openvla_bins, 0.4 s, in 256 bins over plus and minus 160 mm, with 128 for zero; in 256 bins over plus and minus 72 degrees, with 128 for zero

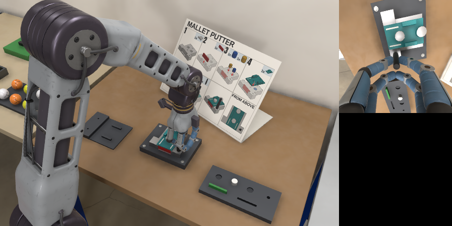R 42 94 1027, 3 73 68, 63 -54 56, 9, tips 18 -11 146, 18 14 146, -18 6 143, -18 -6 144. Base. Camera 842, -1 -74 -67

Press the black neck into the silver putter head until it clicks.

128 127 127 128 128 128 56 128 119 128 128 139 128 128 140 130 128 117 130 128 128 128
